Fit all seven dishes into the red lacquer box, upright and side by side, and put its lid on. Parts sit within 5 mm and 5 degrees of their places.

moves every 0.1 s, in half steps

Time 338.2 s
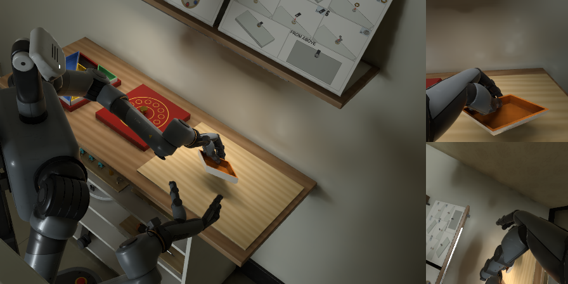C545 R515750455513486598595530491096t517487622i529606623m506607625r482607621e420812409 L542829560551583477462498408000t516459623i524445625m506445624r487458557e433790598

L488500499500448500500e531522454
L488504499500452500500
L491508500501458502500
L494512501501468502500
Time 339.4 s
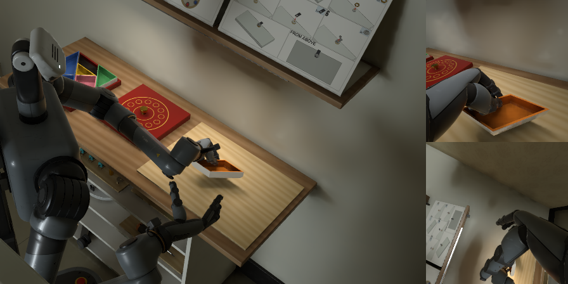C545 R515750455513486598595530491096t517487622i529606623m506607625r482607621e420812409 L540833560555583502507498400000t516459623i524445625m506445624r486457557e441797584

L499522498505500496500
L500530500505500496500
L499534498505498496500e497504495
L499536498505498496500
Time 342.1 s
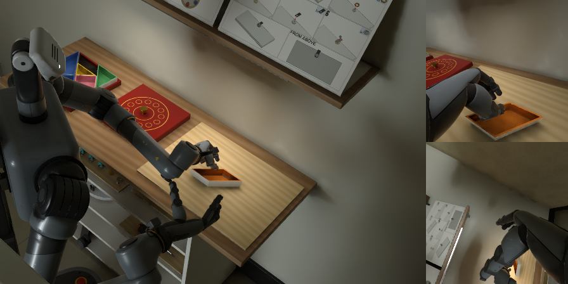C545 R515750455513486598595530491096t517487622i529606623m506607625r482607621e420812409 L540834560556583504508499400019t517471623i525435625m506435624r487460566e441797584

L500494500495500504500
L500502500
hold
hold
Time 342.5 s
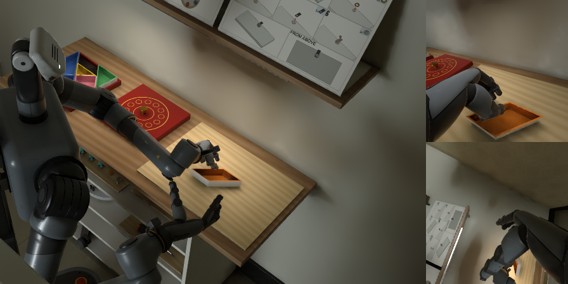C545 R515750455513486598595530491096t517487622i529606623m506607625r482607621e420812409 L540834560555584502508498400019t517471623i525435625m506435624r487460566e441797584

hold
L500504500
L500510500
L500520500500502500500
L498528501
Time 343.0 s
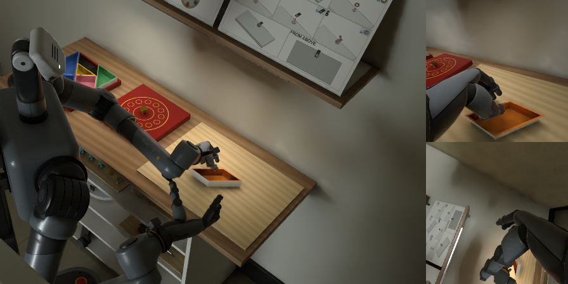C545 R515750455513486598595530491096t517487622i529606623m506607625r482607621e420812409 L540837560555584502507498400019t517471623i525435625m506435624r487460566e440798584

L497532499
L499532498
L499524498502500499500
L500514500
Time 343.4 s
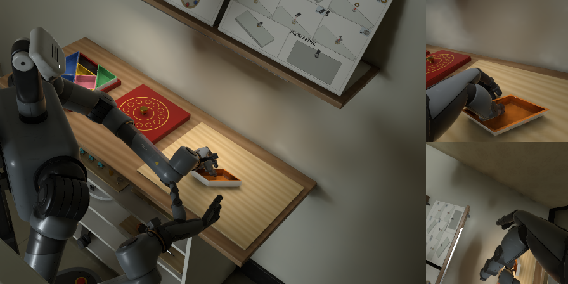C545 R515750455513487598595530491096t517487622i529606623m506607625r482607621e420812409 L539843560555584502507498400019t517471623i525435625m506435624r487460566e440799582

hold
Lr500500501
hold
Lr500500502
Lt500498500i500503500m500502500
Lt500496500i499506500m500505500r500500501
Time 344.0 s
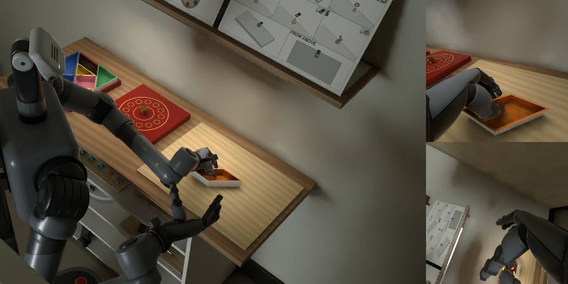C545 R515750455513486598595530491096t517487622i529606623m506607625r482607621e420812409 L539843560555584503507499400019t517471623i525435625m506436624r487460566e440799582

hold
Lt500496500i499506499m500505500
Lt500497500i499506499m500505500
Lt500497500i500505500m500505500
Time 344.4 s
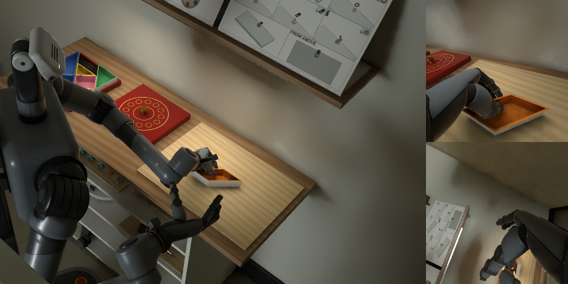C545 R515750455513486598595530491096t517487622i529606623m506607625r482607621e420812409 L539843560555584503507499400007t517466623i524443624m506442625r487460566e440799582

Lt500497500i500502500m500505500
Lt500496500i500499500m500501500
Li500498500m500499500
Lt500496500
Lt501493498i500505499m500505498
